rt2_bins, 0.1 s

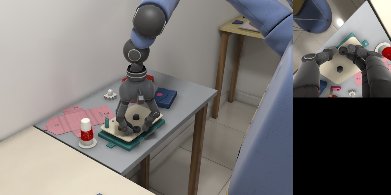R 497 133 62, 0 0 -100, 74 67 0, 28, tips 0 -26 176, 15 25 178, -15 25 178. Camera -22 822 653, 50 -71 -49, -82 -58 1

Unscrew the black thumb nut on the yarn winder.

0 128 128 128 128 128 128 207 128 128 128 128 128 128 128 128 128
